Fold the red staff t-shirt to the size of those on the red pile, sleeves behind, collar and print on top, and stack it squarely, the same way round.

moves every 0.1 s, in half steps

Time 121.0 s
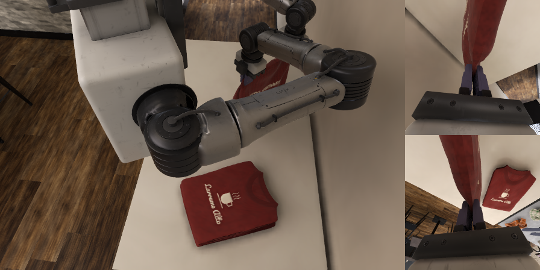C555 R535674430496600505561506421007e573604357 L574674460496600506440493579007e510610502

R543496489497472499500 L511496524497472497500
R543496489497472497500 L508496523497470499500
R545496490499470496500 L506494523499470498500
R547496489499470496500 L506496523499472496500
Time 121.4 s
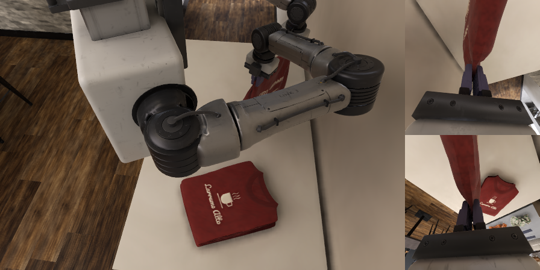C555 R544673427497600503576504436007e575604352 L576673465497600503424496565007e508610503

R546498492497470497500 L508498521499472496500
R547500494497472497500 L505498519499470498500e495498504
R549500495499472498500 L504500518499470498500e495496504
R549500495499470498500 L504500516499470496500e490494508
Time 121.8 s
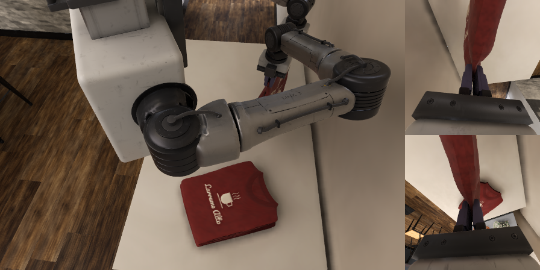C555 R556673425499600501590501456006e576603349 L578672469499600501410498544007e506610504

R545500496499470496500 L501502515499472496500
R546498498499472496500 L501498515499472496500
R549498499501472496500e501492497 L503496514499472498500
R549500499501472496500 L504498511499472498500
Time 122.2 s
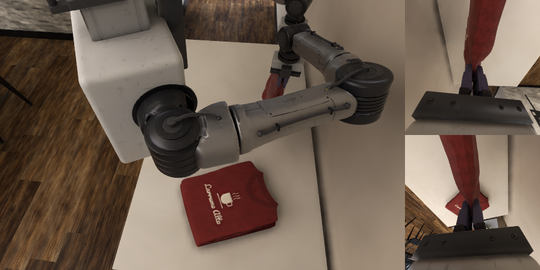C555 R566673425501600500597499476006e576603347 L578672473501600500403501525007e505610506

R546498502499474496500 L503500509499474496500
R546500502499474498500 L501500508499474496500
R542500504501474497500 L500500506499474498500
R542500504501476496500 L500500506501476497500
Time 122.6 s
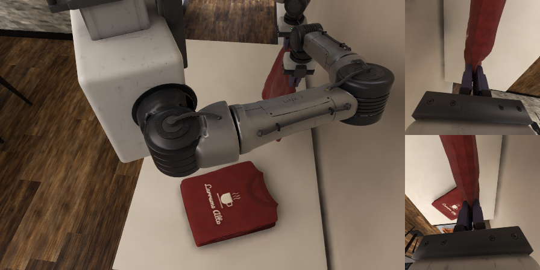C555 R575673425503600500600497493006e576604347 L578672474503600500400503507007e504610507

R540500505499476496500 L500500506501476497500
R541500506499476498500 L501500504499476498500
R539498507501478497500 L503500501499478498500
R536498506501480497500 L500500500501480497500
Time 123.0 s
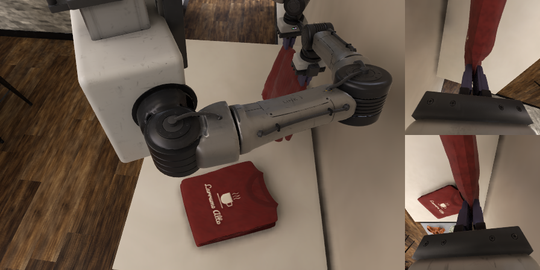C555 R584673426505600500599495511006e576605348 L579673475505600501401505490007e503610507

R532500507501482497500 L500500500501482497500
R531500508501482497500 L501500502499482498500
R528498507501484497500 L501498502499484498500
R525498506501486497500 L501498502499486498500
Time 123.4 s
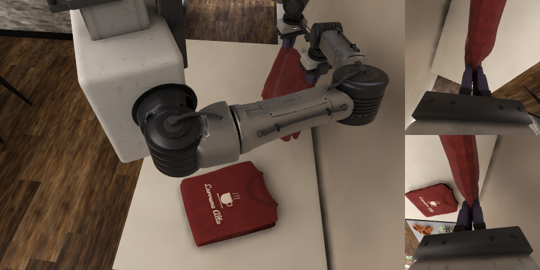C555 R591673428506600502596494526006e576606349 L579673475506600502403507475007e503611507

R514500503499492498500 L502498499500490500500
R504500501e499494503 L500500500500496500500
R500500500500498500500e501490502
Re501494502 L500500500
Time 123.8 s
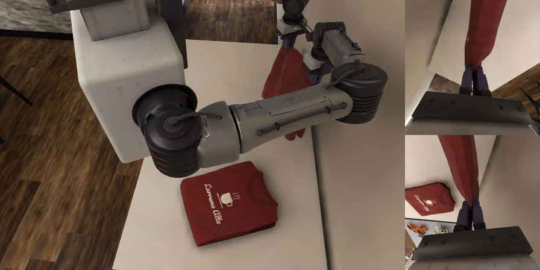C555 R593673428507600502595493529006e576606350 L579673475506600502405507471007e502611507

hold
hold
hold
hold
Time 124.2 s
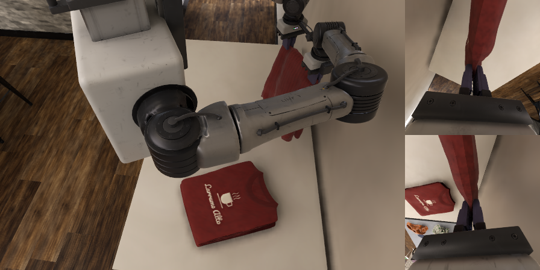C555 R593673428507600502595493530006e576606350 L579673475507600502404507471007e503611507

B499497500
B495489500
B489479500
B484468500
